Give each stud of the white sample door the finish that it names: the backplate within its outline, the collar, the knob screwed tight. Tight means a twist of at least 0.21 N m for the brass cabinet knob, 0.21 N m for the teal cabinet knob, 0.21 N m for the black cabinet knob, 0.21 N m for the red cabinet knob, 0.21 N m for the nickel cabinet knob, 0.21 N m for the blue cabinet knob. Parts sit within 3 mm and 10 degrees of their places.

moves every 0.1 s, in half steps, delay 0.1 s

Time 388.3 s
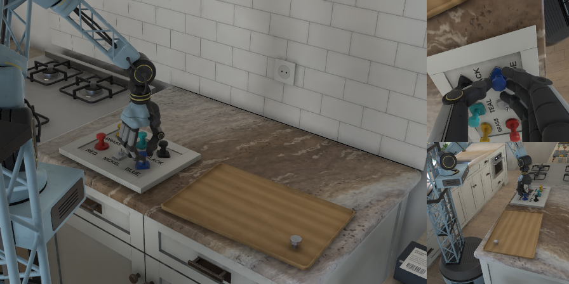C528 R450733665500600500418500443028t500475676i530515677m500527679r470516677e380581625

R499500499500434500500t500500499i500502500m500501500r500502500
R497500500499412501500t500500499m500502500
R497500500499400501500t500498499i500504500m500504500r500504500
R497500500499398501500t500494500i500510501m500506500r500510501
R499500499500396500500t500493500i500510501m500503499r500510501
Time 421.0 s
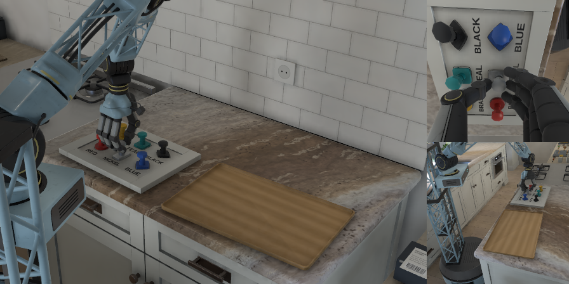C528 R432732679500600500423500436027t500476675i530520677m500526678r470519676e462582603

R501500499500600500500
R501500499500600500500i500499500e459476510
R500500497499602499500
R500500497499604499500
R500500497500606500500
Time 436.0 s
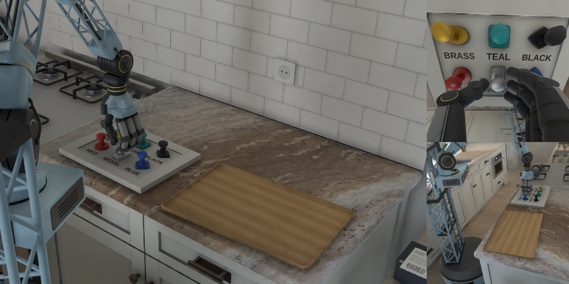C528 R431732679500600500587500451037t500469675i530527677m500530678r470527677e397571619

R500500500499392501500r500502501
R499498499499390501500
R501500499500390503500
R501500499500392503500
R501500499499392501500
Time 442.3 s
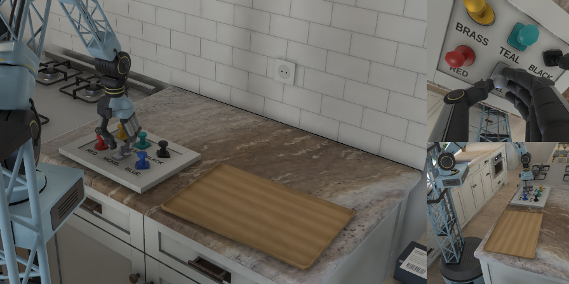C528 R429733677500600500590500457021t500482674i530516674m500526677r470528678e395571619

R496502510500608500500
R497502509500598500500
R499500507500586500500
R500500506500570500500
R500500506501556499500
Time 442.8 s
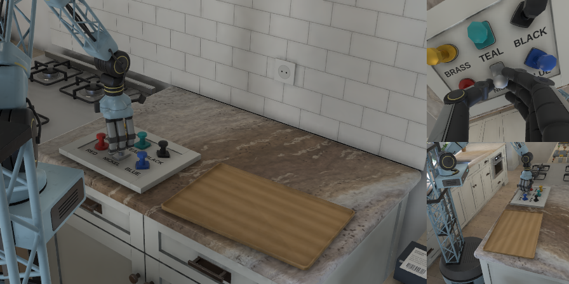C528 R428733679500600499531499405020t500482674i530515674m500526677r470528678e383576622

R501500504503540500500
R501500501501528501500
R501500501501516501500
hold
hold
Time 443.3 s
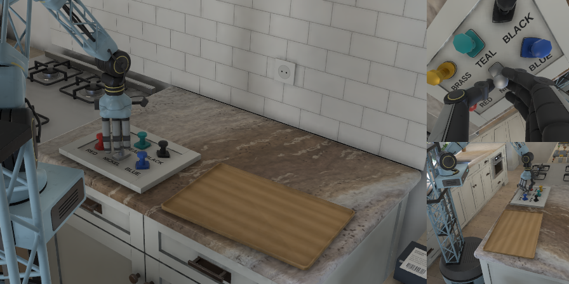C528 R429733680500600500510500401020t500482674i530515674m500526677r470528678e380577622

hold
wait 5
Rt500514494i500492497m500490497
R500500497t500501500i500499500m500499500
Rt500499500i500501500m500501500r500501500
R501500496500502500500
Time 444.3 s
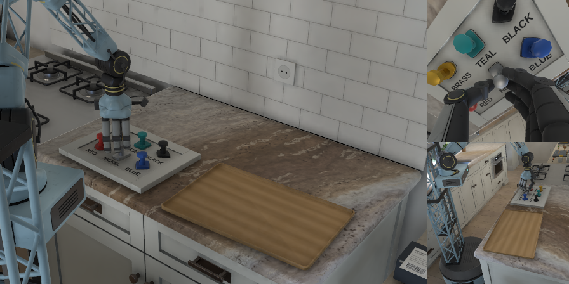C528 R429733680500600500510500401023t500481674i530516674m500527678r470528678e381577622

Rt500500499i500501500m500501500r500502500
Rt500500499i500502500m500501500r500502500
Rt500496499i500507501m500505500r500505500
Rt500487500i500515503m500508500r500508500
R499500499t500485501i500518504m500506500r500506500
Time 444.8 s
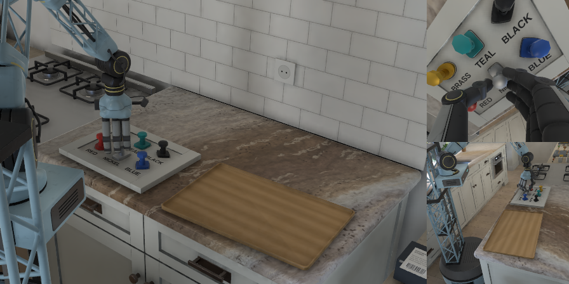C528 R429733680500600500510500400030t500477674i530519674m500530678r470532678e380577622

Ri500511503m500503500r500502500
R500492500t500495501i500504501m500499500r500499500
R500482500t500499501r500498500
R500464500m500498500r500497500
R500450500r500497500
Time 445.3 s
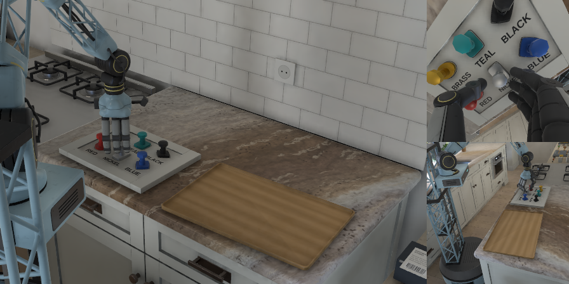C528 R429731679500600500509500400046t500465676i530533678m500534678r470535678e380575620

R500442500
R500440500
R500442500
R501442501
R500442500
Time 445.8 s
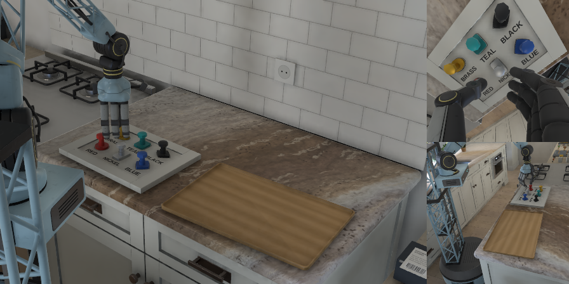C528 R429716679500600500509500400044t500465676i530533678m500533678r470533678e378567613

R500440500
R501442499
R501444501
R500458500
R499472501
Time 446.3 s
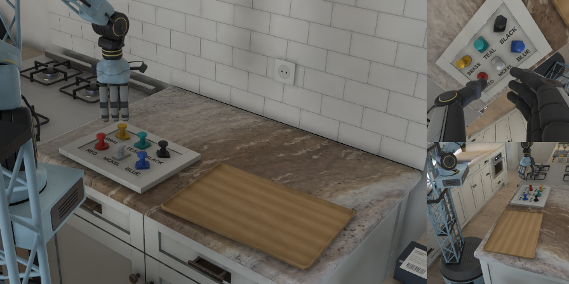C528 R429702680500600500510500400044t500465676i530533678m500533678r470533678e376560606

R500488500
hold
hold
hold
hold
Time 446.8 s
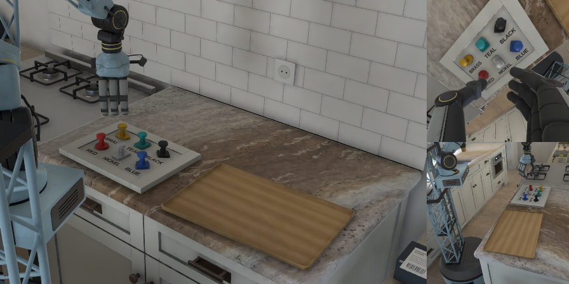C528 R429699680500600500510500400044t500465676i530533678m500533678r470533678e376559606

hold
hold
hold
hold
hold
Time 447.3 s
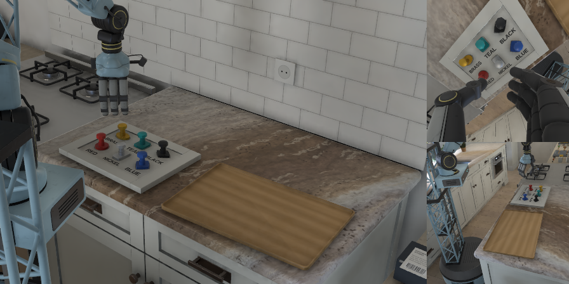C528 R429699680500600500510500400044t500465676i530533678m500533678r470533678e376559606

done
